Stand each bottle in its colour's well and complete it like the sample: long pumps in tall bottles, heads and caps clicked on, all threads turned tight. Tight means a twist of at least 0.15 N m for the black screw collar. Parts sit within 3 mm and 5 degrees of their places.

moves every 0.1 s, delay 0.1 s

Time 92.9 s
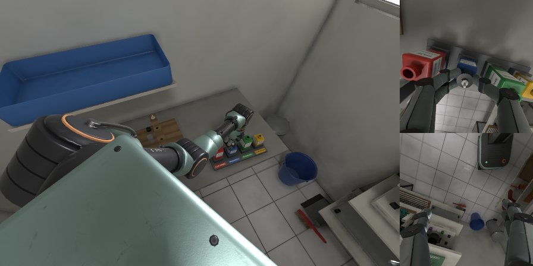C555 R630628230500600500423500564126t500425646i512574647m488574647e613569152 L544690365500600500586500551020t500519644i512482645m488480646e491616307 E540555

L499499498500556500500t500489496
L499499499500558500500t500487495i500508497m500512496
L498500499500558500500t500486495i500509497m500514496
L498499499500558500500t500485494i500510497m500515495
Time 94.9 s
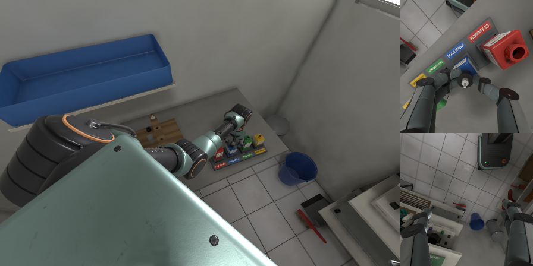C555 R630628230500600500423500564126t500425646i512574647m488574647e613569152 L543691365500600500409500542020t500519645i512483645m488480646e490617306 E540555

L499500501500558500500
L499499501500557500500
L499499500501558500500
L500499500501558500500
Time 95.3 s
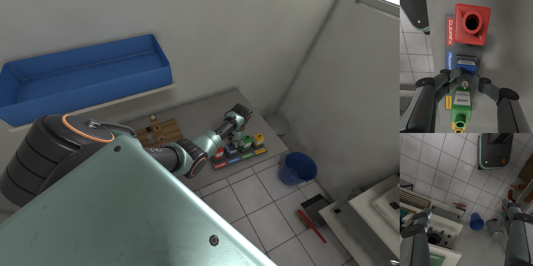C555 R630628230500600500423500564126t500425646i512574647m488574647e613569152 L543691365500600500469500595020t500519645i512483645m488480646e491616307 E540555

L500499500501557500500
L500499500500546500500
L499499499500523500500
Lt500487495i500506498m500513495
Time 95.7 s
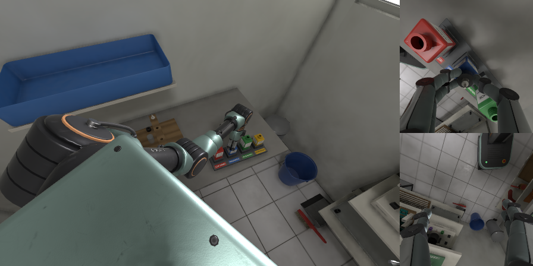C555 R630628230500600500423500564126t500425646i512574647m488574647e613569152 L544691365500600500544500590020t500519645i512483645m488480646e491616307 E540555

Lt500490497i500504499m500511497
hold
L499499500500501500500t500495498i500503499m500505498
Lt500500499i500501500m500501500
Lt500501500i500499500m500499500
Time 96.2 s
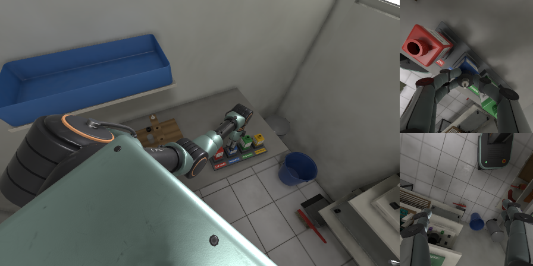C555 R630628230500600500423500564126t500425646i512574647m488574647e613569152 L544691365500600500549500587021t500519645i512483646m488480647e491616307 E540555

Lt500502500i500497500m500497500
L498499500500487499500t500503500i500496500m500496500
L498499500500464499500
L497500500500447500500i500498500
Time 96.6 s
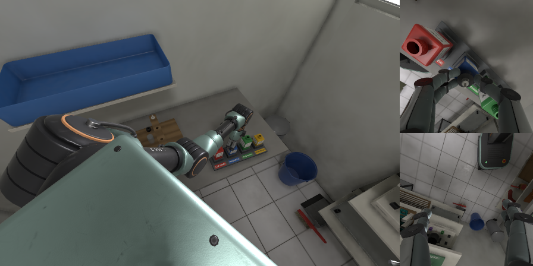C555 R630628230500600500423500564126t500425646i512574647m488574647e613569152 L544691365500600500545500590027t500522645i512480646m488477647e491616307 E540555

L498499500500442500500t500501500i500498500
L498499500500440500500t500501500i500498500
L498499499500441500500t500501500i500498500
L497499499500440500500
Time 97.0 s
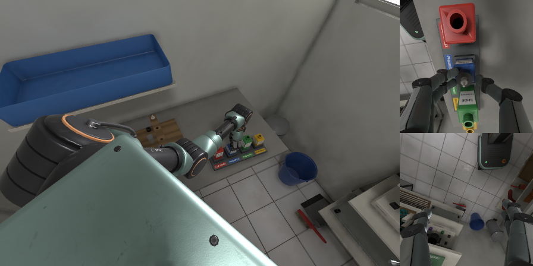C555 R630628230500600500423500564126t500425646i512574647m488574647e613569152 L543691366500600500467500594031t500524645i512477646m488476647e491616307 E540555

L498499499500440500500t500501500
L498499499500440500500i500499501
L498499499500439499500
L498499499500440499500
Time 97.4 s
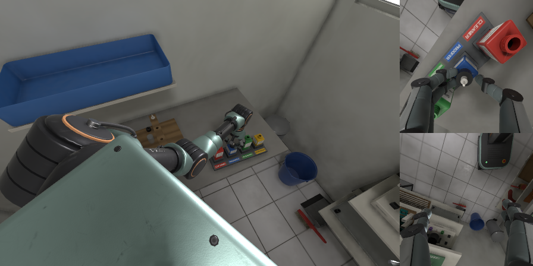C555 R630628230500600500423500564126t500425646i512574647m488574647e613569152 L543691365500600501407500537032t500525645i512476646m488476647e491616307 E540555

L498499499500441499500
L499499499500441500500
L499499499499441500500
L499499499500440499500
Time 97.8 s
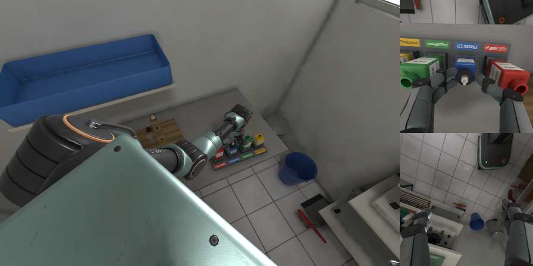C555 R630628230500600500423500564126t500425646i512574647m488574647e613569152 L543691365500600501407501463033t500526645i512475647m488476647e491617306 E540555

L499499499500440499500
L499500499500440500500
L500499500500440500500
L500499500500440500500
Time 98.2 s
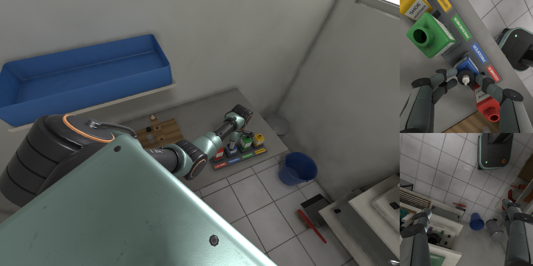C555 R630628230500600500423500564126t500425646i512574647m488574647e613569152 L543691365500600500477500403033t500526645i512475647m488476647e491617306 E540555

L500499499500440499500
L499499499500441499500
L499499500500440499500
L499499501500441500500
